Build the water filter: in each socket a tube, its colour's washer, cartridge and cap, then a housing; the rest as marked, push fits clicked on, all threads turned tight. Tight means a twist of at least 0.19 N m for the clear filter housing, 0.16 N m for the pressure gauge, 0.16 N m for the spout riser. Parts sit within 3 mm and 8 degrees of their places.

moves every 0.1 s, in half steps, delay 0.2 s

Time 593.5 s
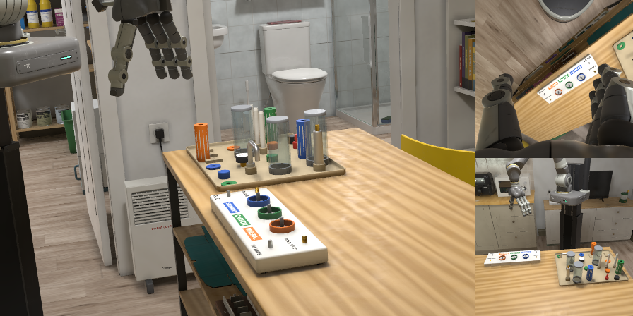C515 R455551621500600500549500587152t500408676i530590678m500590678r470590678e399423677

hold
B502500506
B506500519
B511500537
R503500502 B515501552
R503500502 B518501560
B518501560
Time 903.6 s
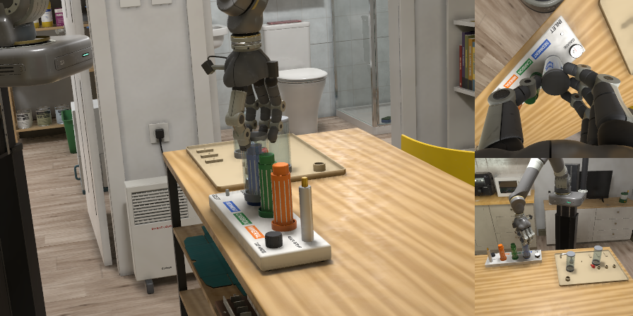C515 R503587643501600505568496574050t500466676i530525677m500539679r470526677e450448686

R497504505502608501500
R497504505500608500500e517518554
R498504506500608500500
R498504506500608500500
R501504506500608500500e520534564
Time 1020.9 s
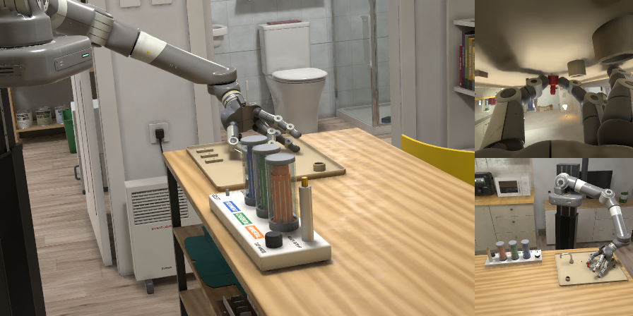C515 R507625759533559426594487532018t500478676i530605671m500519678r470604672e401537787

Rt500492501i500506496m500507500r500507496
Rt500491501i500512491m500505500r500512492
Rt500491501i500516488r500513491
Rt500490502i500513490r500511492
Rr500507494
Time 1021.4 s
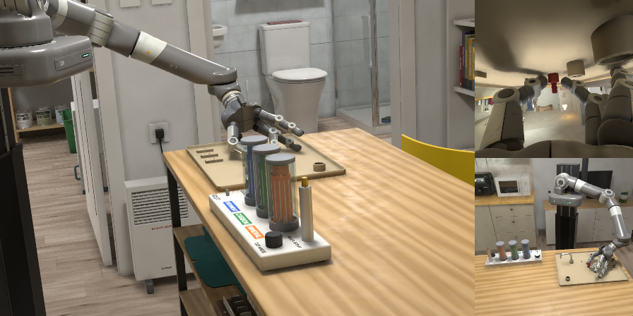C515 R508625759533559426594487532027t500475675i530614666m500525678r470614665e401537787

Rt500491502r500504496
Rt500491502
R497496498509500504500t500491502i500501499
R498484496525500509500t500491502r500501499
R499478494536498514500
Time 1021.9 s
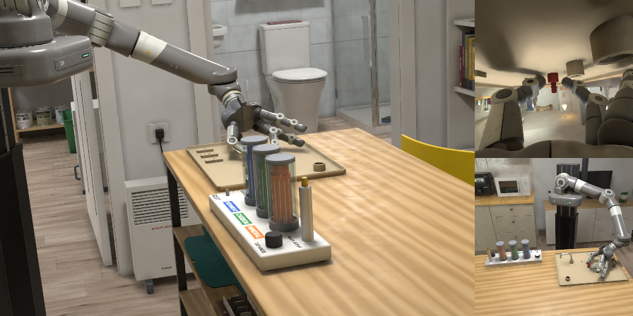C515 R508625759533559427594487532031t500472675i530624658m500526678r470624657e401535788

R502476494543496519500t500502500e522388507
R503480492547496519500t500506499
R504482491547496519500t500507499
R504482491546496521500
R505482489548496522500
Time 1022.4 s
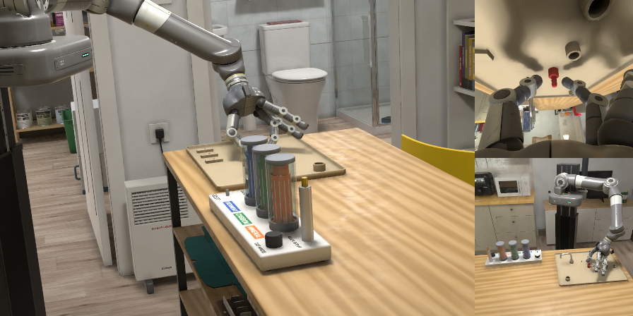C515 R507621758523586455595490531035t500468676i530624657m500526678r470624657e410504788

R505482489549496520500
R505480489546498518500t500501500
R505478489538498515500
R504486493522498510500
R501496498
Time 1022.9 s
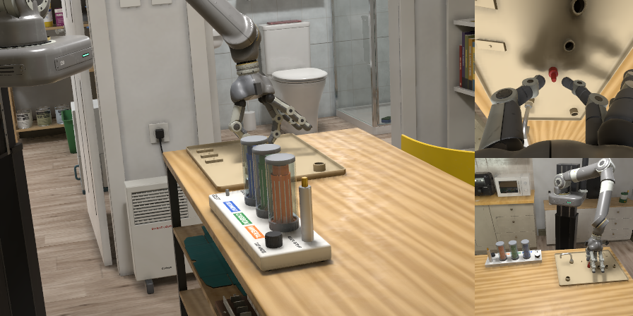C515 R508616756508600496595494531032t500471676i530624657m500526678r470624657e436475765

hold
hold
hold
hold
hold
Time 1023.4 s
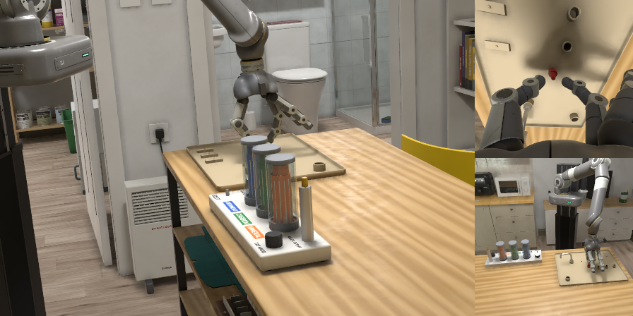C515 R509615756505600502595495532031t500471676i530624657m500526678r470624657e438473762

R499500497
R499500497
hold
hold
R499514502t500501500m500498500e500512507
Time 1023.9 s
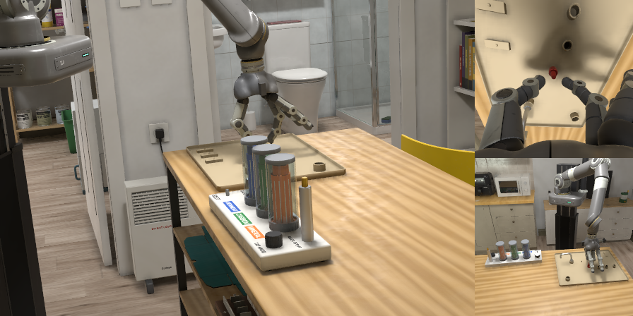C515 R509615756505600502595495532031t500471676i530624657m500526678r470624657e438473762

R499528502t500504499i500498501m500493498r500499502e505526511
R500530500t500502500i500501500m500499500r500501500e508524505
R500522500e507514500
Re506506499
Rm500501500
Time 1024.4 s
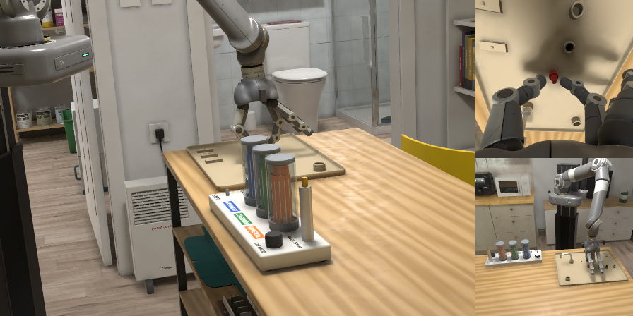C515 R509620756504600502595495532026t500474676i530624657m500522678r470625657e440478763

hold
Rt500504500m500495500
R501500498t500505500
Rt500505500m500495500
R500500500t500505500m500495500
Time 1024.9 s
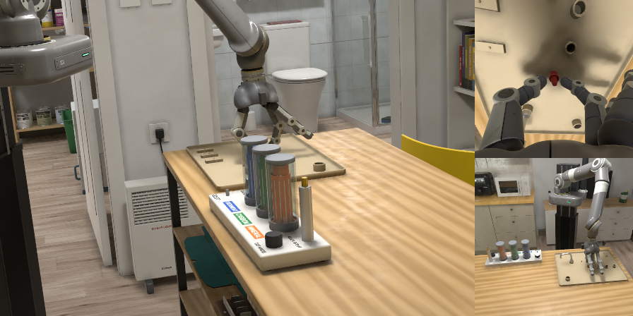C515 R508621756505600502595495532022t500476676i530625656m500521678r470624658e440478763

Rt500505500m500495500
Rt500505500m500495500
Rt500505500m500495500
Rt500505500m500495500
Rt500502499i500499501m500495498
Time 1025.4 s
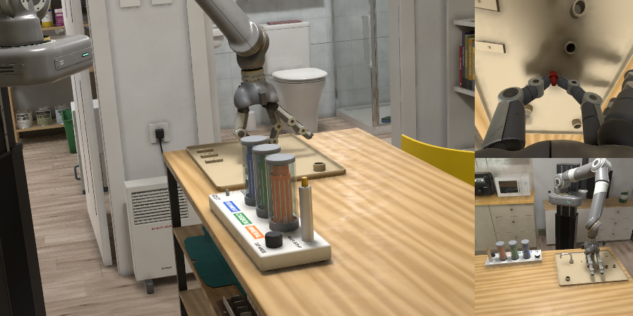C515 R508621756505600502595495532009t500482676i530625656m500515679r470624658e440478763

Rt500507497i500495505m500488494r500497502
Rt500511494i500493506m500480490r500493506
Rt500513494i500493506r500491507
Ri500492506m500480491r500493506
Ri500492506r500495504
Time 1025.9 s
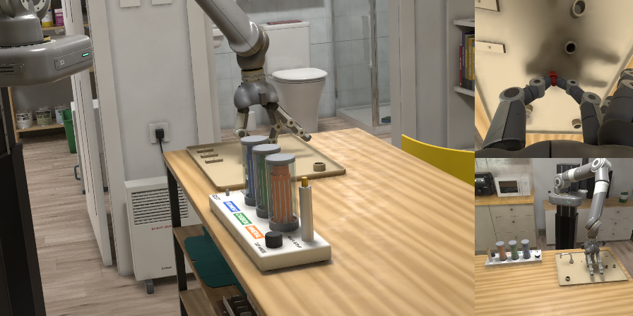C515 R508621756505600502595495532005t500484675i530619662m500513678r470615665e440478763

Ri500492506r500497502
Ri500492505
Ri500492505r500497502
R500498500i500493504r500497502
R500488500i500493504
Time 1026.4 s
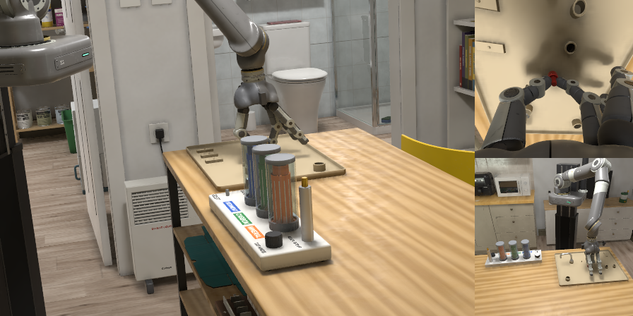C515 R508621756505600502595495532005t500484675i530607671m500513678r470609670e440478763

R499474497
R499452494500498500500i500495502
R496432488500494500500
R491420463500488500500i500497501
R486422434498484499500i500497501e483428460
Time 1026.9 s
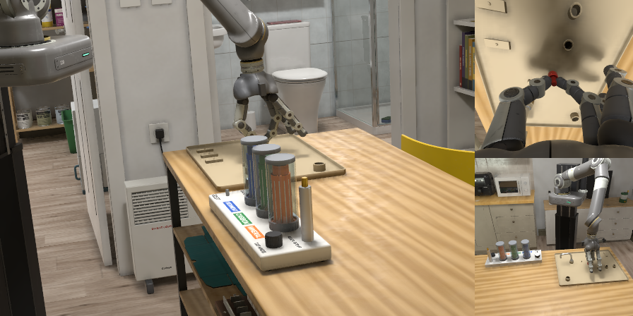C515 R508611755505600502594494534005t500484675i530598675m500513678r470607671e437470761

R483436410498482499500e492434450
R477454396499480502500e505440438
R475472388499478502500e514450431
R475486385500476500500e519460427
R476494384500476500500
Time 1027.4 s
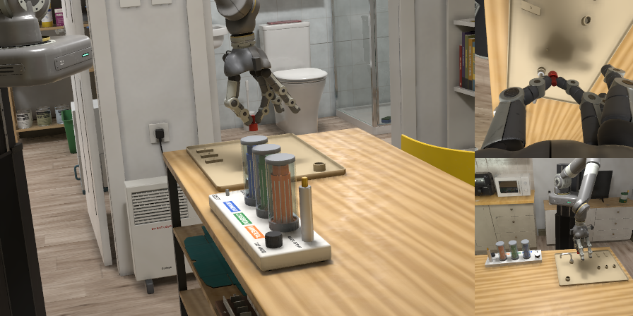C515 R503595730506600503586494550005t500484675i530595676m500513678r470607671e436452746

R476496384498476499500
R474500383498476499500
R475500385500476500500e522482416
R475502385500476500500e520486415
R475504385498476499500e517490413
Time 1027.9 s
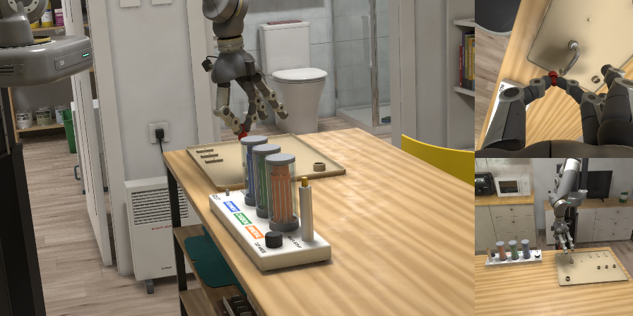C515 R496594698506600504572493569005t500484675i530595676m500513678r470607671e442444722

R475510385498478499500e518498411
R475516388501480498500e518506411
R479528398501484498500
R482536411500488500500
R487530444500490500500
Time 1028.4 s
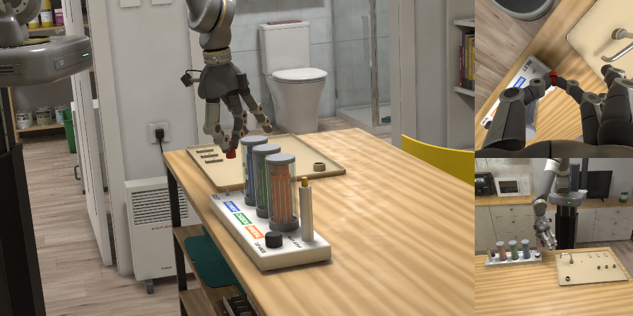C515 R489599667507600506556491582005t500484675i530595676m500513678r470607671e448444697

R493522474
R498514492498498499500
R500512500
R500510500
R500510500
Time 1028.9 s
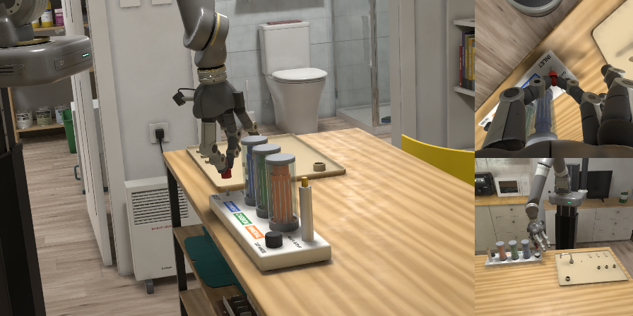C515 R487605659506600506552491585005t500484675i530595676m500513678r470607671e451448688

hold
hold
R500500500
hold
R500502500
R497512501
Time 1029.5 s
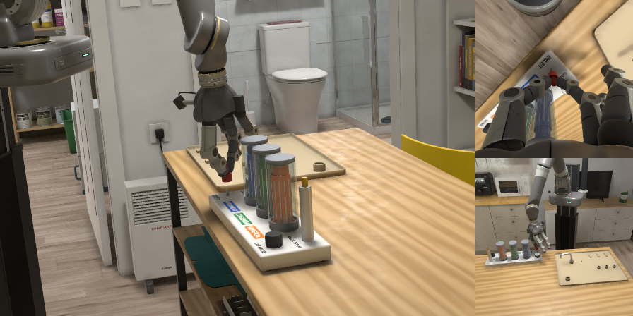C515 R488606659506600506552491585005t500484675i530595676m500513678r470607671e451449687

R497522501
R498526499
R501524498501500498500
R500522500e510516488
R498520499
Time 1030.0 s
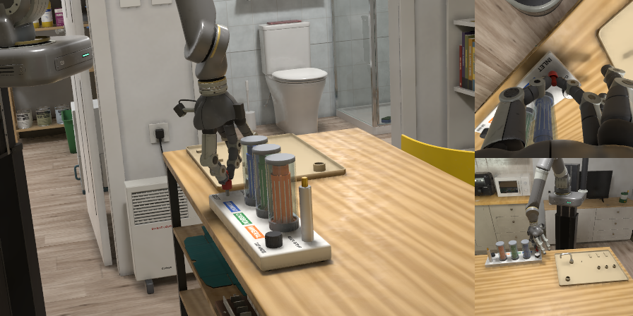C515 R487612659507600506552491585005t500484675i530595676m500513678r470607671e454453684

hold
R500504500
hold
hold
R500508500t500515494i500501500m500476488
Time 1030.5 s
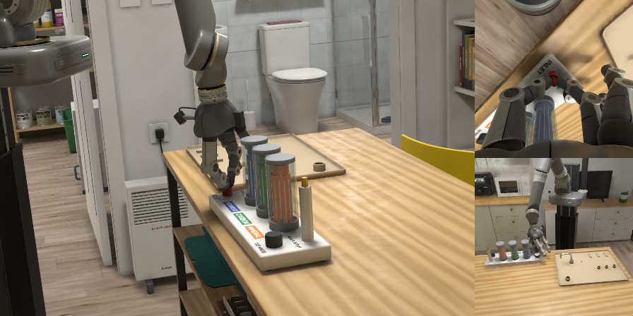C515 R487614659507600507552491585005t500484675i530595676m500513678r470607671e455454683

R500514500t500523489i500502499m500464479r500501499
R499520502t500525487i500501500m500461476
R499526502i500499500r500499500
R499530502r500496502
R499534502i500498501m500460477r500495503
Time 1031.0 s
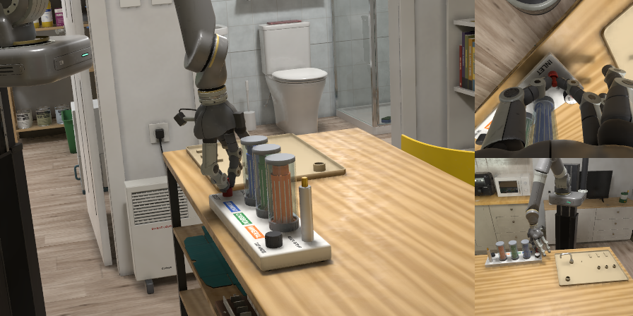C515 R487615659508599507552490585004t500486674i530596675m500513677r470607671e455455681

R499534502t500524488r500494503
hold
R499534502498500503500
Rr500497501
hold
R499526502r500496501
R501518503
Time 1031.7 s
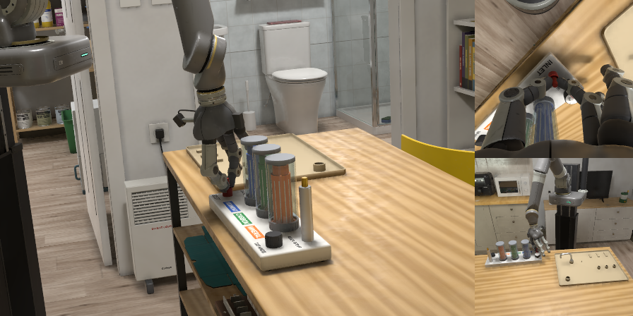C515 R487615659509599507552489585004t500486673i530595676m500513676r470598675e455455680

R501510503
R499504504
R501500503
R499496502
hold
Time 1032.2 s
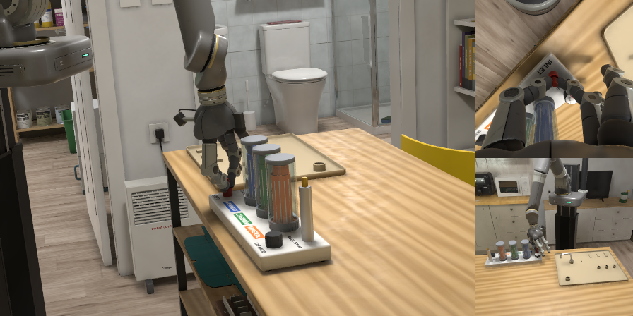C515 R487615659507599507552490585004t500486674i530595676m500513677r470594676e455455682

hold
R499500502t500519491m500469483
R499502502t500507498m500489496
Rt500499500m500501500
Rt500498500m500502500
Rt500497500m500503500
Rt500496500m500503500
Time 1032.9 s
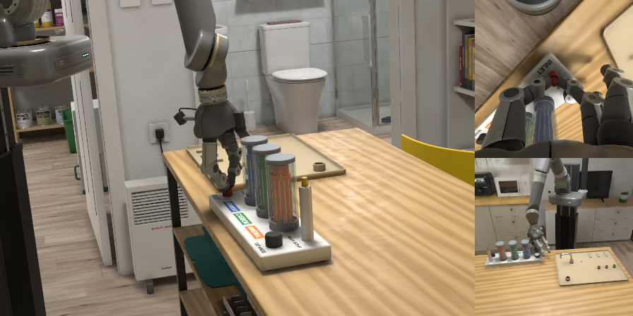C515 R487615659507600506552491585008t500483675i530595676m500515678r470594676e455455682

Rt500492500i500515492m500508500r500514493
Rt500491501i500520489m500506500r500520489
Rt500495501i500520488
R501496498t500499501i500515489r500514490
R500482500i500511491r500511492
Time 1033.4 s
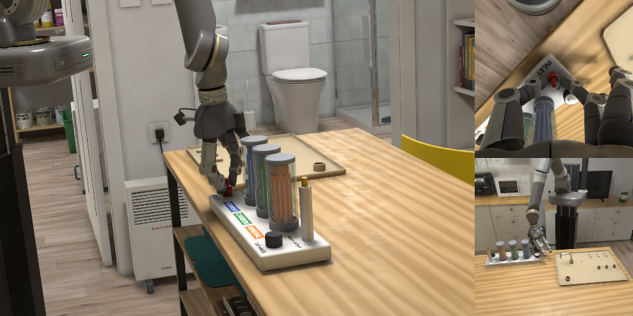C515 R487615659507600506552491585024t500475676i530613667m500522678r470611667e455455682

R499466504500502500500t500501500r500509493
R504452524500508500500r500506495
R510448547499516502500i500502498e479466575
R517456576499526502500e483474599
R521466600501532503500t500498500m500502500
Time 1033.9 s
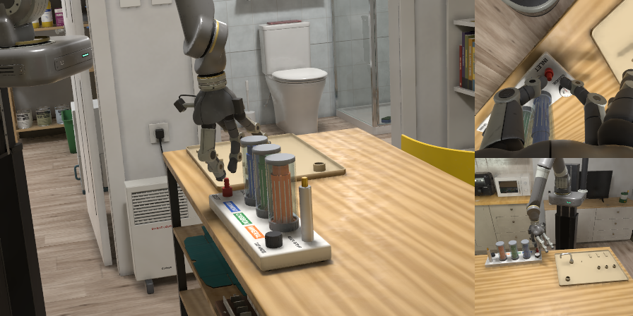C515 R488605664507600506557491581024t500475676i530624658m500522678r470624657e451448691

R522476608501536503500
R524484609501540503500m500502500
R523490611501542503500e479512613
R523494611501542503500
R523500611501540503500
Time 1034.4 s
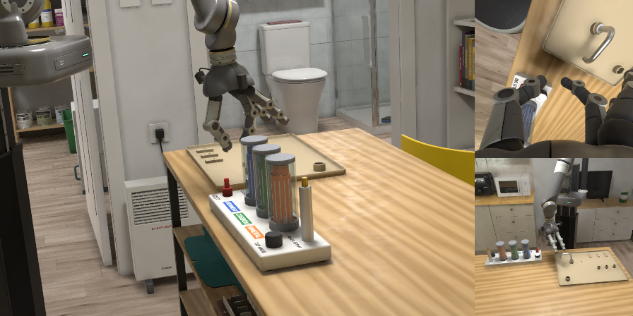C515 R494598693507600504583492556028t500473676i530624657m500524678r470624657e445446721

R524506606501538503500
R522518598502532501500e483538584
R518528586500524500500e488540569
R512528555500516500500e499534542
R505524525500510500500
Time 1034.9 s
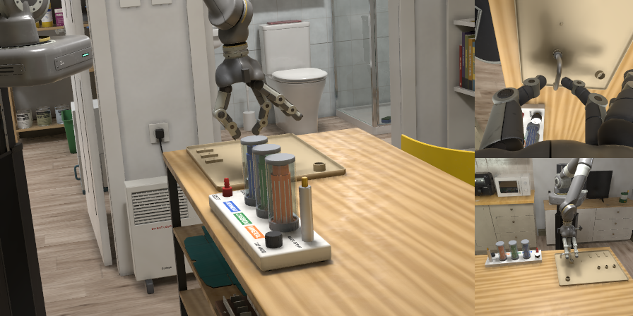C515 R500602721505600501596494526028t500473676i530624657m500524678r470624657e440456745

R501518506
R500514500
hold
R500502500
hold
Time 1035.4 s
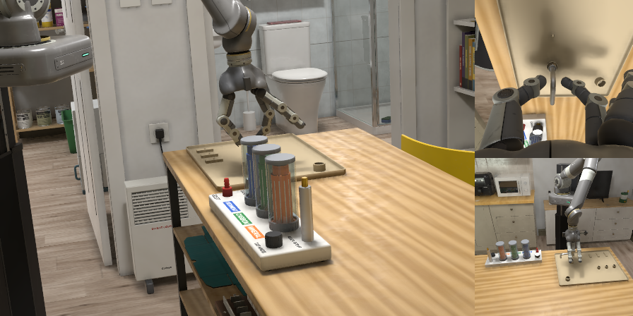C515 R501606725505600501598495522028t500473676i530624657m500524678r470624657e441460749

hold
R500518500
R500536500
R498546499
R498546499
R498536499
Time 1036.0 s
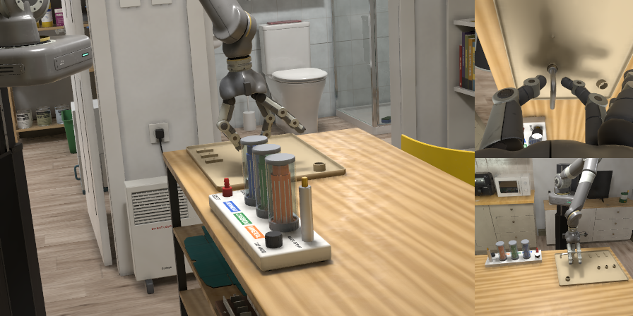C515 R501612725505600501597495522028t500473676i530624657m500524678r470624657e444464748

R500524500
R500512500
hold
hold
Rt500505500m500496500
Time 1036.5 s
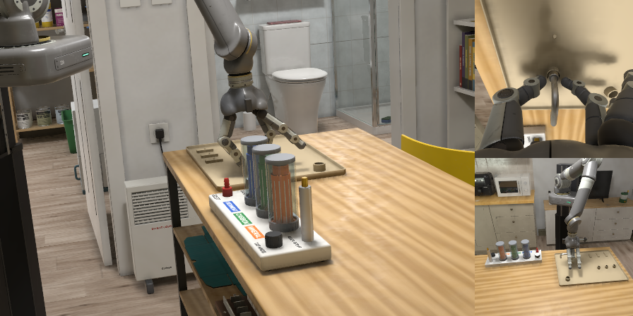C515 R501619725505600501597494522028t500473676i530624657m500524678r470624657e448467747

Rm500495500
Rt500505500m500495500
Rt500505500m500495500
Rt500505500m500495500
R500500500t500505500m500495500
Rt500505500m500495500
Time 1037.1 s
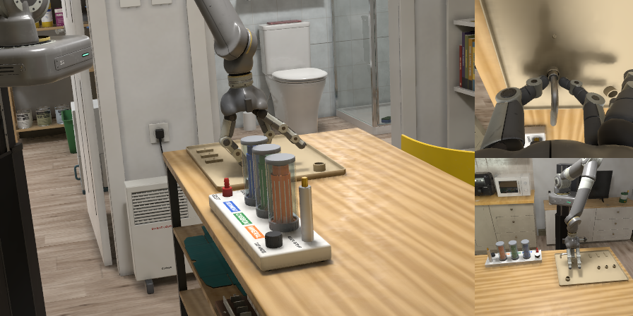C515 R501619725506600501597494522016t500479676i530624657m500518678r470624657e448467747

Rt500505500m500495500
Rt500505498i500499501m500492497r500499501
Rt500515493i500495504m500476488r500496504
Rt500524487i500493506m500463478r500493506
Rt500526486i500492506m500460476r500492506
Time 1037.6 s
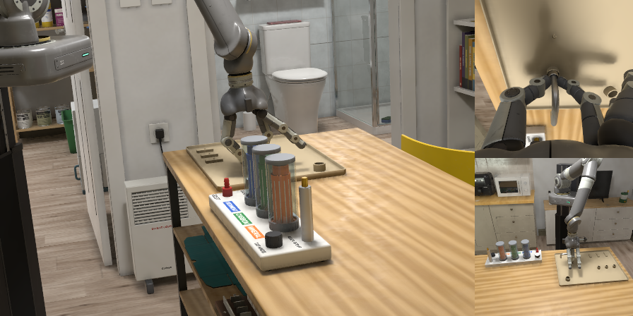C515 R501619725506600501597494522008t500484676i530624657m500514678r470624657e448467747

Rt500526486i500492506m500460475r500492506
Ri500492506r500492506
Ri500492505r500492505
Ri500492505r500492505
Ri500492505r500492505
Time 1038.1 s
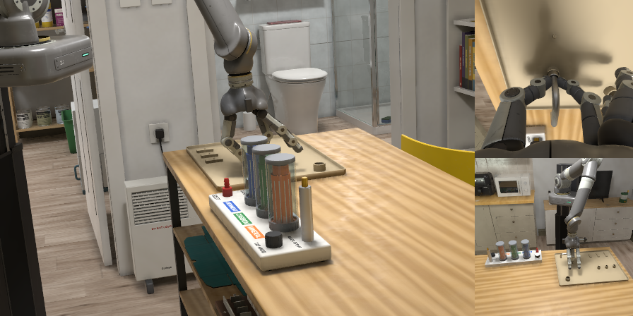C515 R501619725506600501597494522005t500485675i530612667m500513678r470612667e448467747

Ri500492505r500492505
Ri500492504r500492505
Ri500492504r500493504
R499498502
hold
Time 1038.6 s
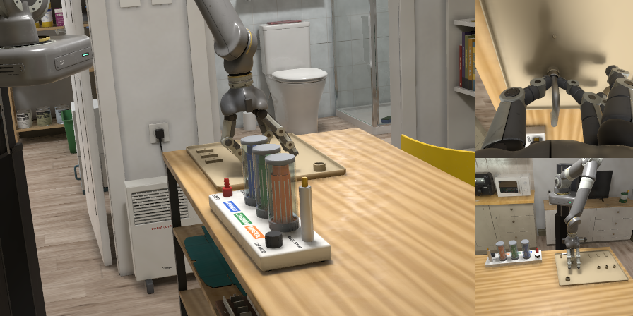C515 R501619725506600501597494522005t500485675i530600674m500513678r470600674e448467747

hold
R500500500
hold
R500490500
R500470500e486482503
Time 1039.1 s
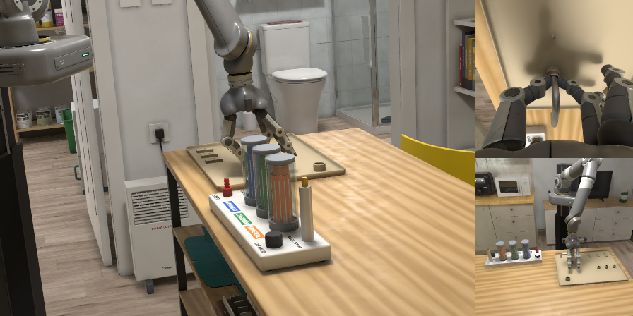C515 R501619725506600501597494522005t500485675i530596676m500513678r470597676e447467747

R500448500e473466504
R499428497e463454502
R502408487e456444495
R504392472500500500500e454436486
R509388451e460438474
